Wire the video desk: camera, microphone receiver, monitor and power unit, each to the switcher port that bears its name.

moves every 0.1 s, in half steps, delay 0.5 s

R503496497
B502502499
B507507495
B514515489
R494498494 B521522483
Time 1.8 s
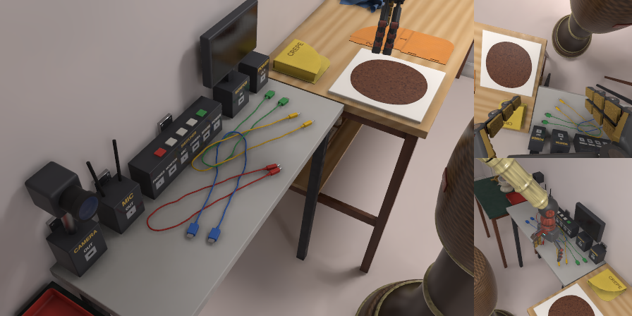C545 R590654512500600501472500404132e634508455

B527529478
B533535474
B538540471
R504496498 B541543468
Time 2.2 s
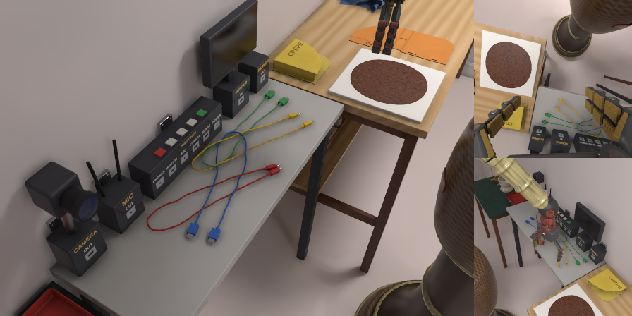C545 R590653512499600500471500404132e633508454

B543545466
B544545466
B544545467
B542543468
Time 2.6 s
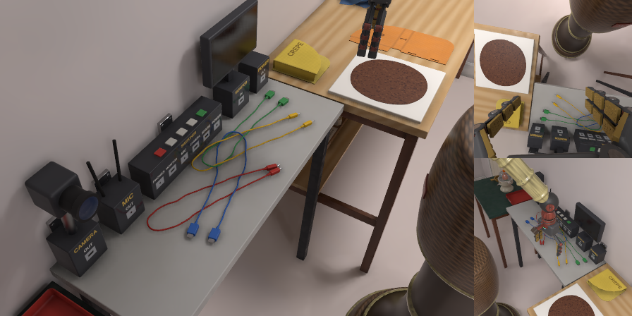C545 R580654508500600500465500406132e622509449

B539540470
B534536473
B529530478
B523524482
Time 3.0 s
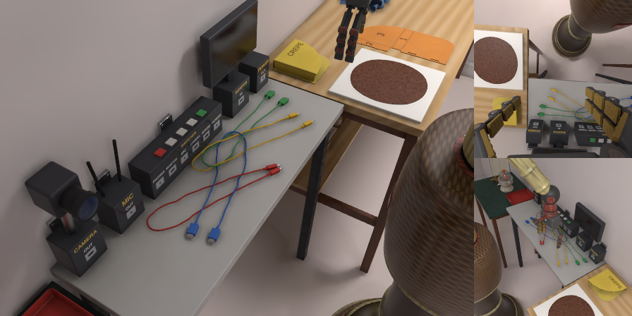C545 R567654504500600500457500410132e604509441

B516516488
B508509493
hold
hold
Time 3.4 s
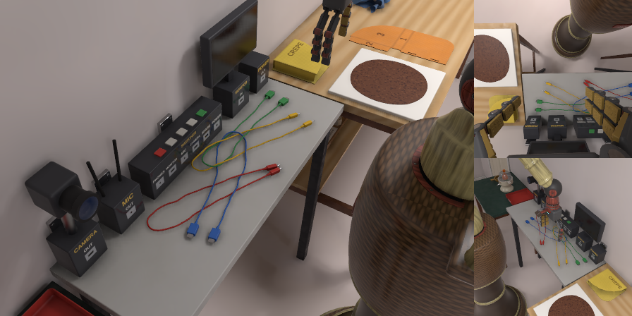C545 R554654501500600501449501414132e583508434

hold
hold
hold
hold
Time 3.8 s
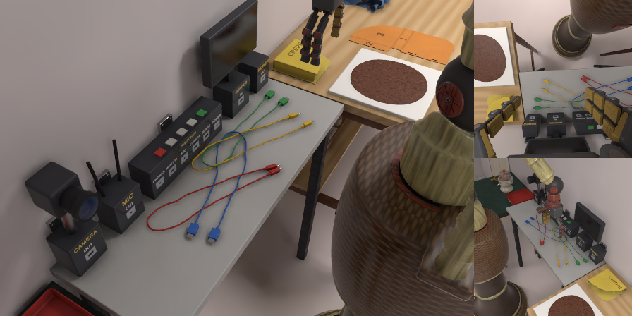C545 R551653500500600501447501415132e578508433

hold
hold
hold
R501500498
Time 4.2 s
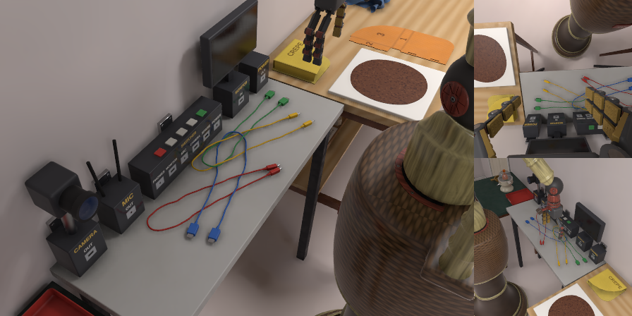C545 R552654501500600500447500415132e578508433

R499510497e497514505
R499522497e496528502
R500536496e497542501
R502544497e497548505
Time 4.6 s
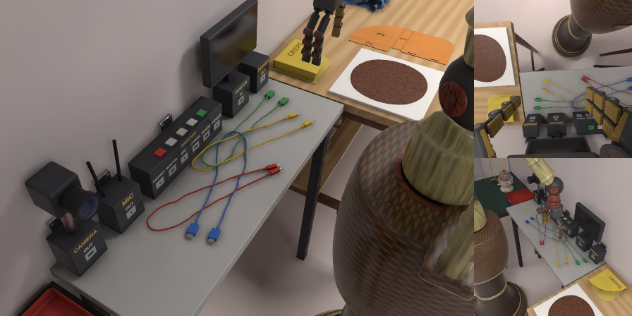C545 R551654501500600500447500415132e578508433

R502552497e495550509
R502550497e495550509
R499544497e497548505
R499540497e496546502
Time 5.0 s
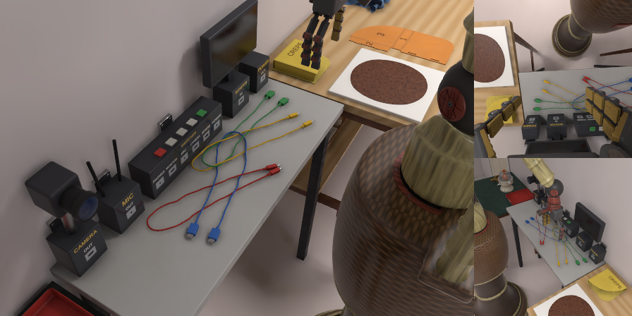C545 R551658501500600500447500415132e577513433

R500540496e498546503
R502538497e498544503
R502538497e498544503
R501540498e497544505
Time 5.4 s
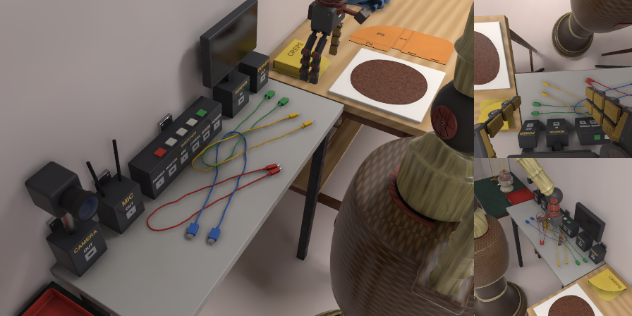C545 R551669501500600500447500415132e577523434

R499538497e498544503
R499536497e497544501
R502538497e497544501
R502542497e497546505
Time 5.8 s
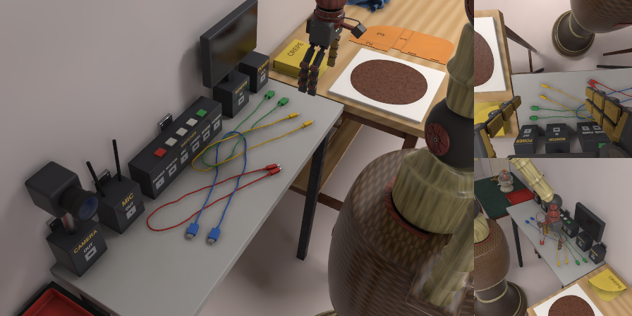C545 R551677501500600500447500415132e577530434

R501540498e497544505
R499538497e498544503
R500530496e499540497
R502520497e501534494
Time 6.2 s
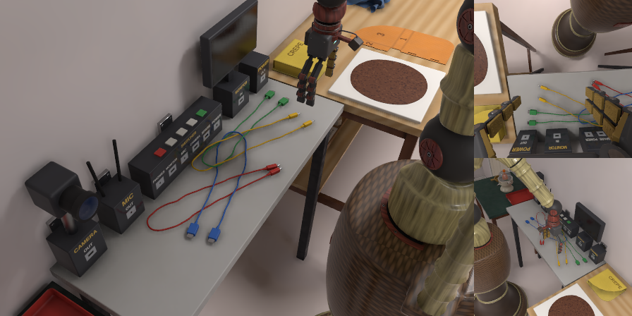C545 R551686501500600500447500415132e577540434

R501506498
hold
hold
hold
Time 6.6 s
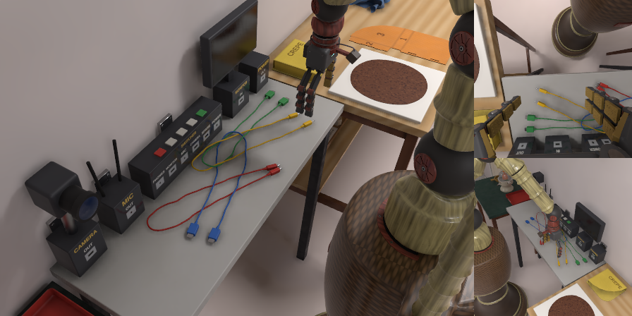C545 R551694501500600500447500415132e577547434

hold
R483500474502488504460
R462504449505474507460
R440506420506458513460
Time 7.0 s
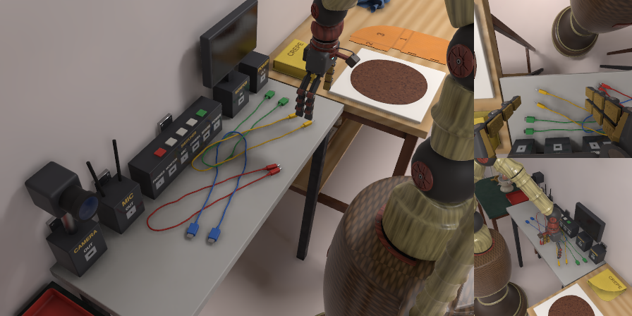C545 R551696501500600501447500415132e578551433

R428508404505448516500
R420510397503440520500
R420510397502438522460
R423508401500436525460
